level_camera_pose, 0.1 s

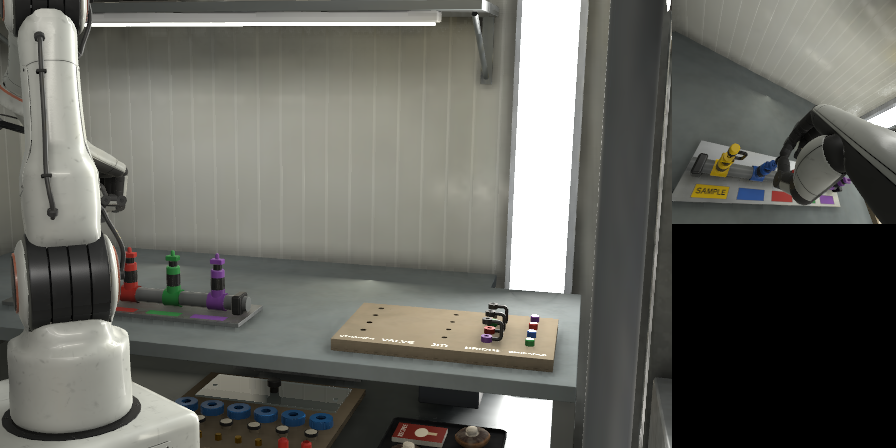R -461 326 1619, 0 100 0, 58 0 82, 0, tips 25 57 155, 27 75 157, 9 62 106, -14 57 94, -30 55 85. Base. Camera 472, 0 19 98, 100 -1 0
R385581655500600500558500582000t500500500i500500500m500500500r500500500l500500500 B500500500

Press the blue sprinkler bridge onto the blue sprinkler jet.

R385582655t500502499i500496498m500500495r500500496l501501496
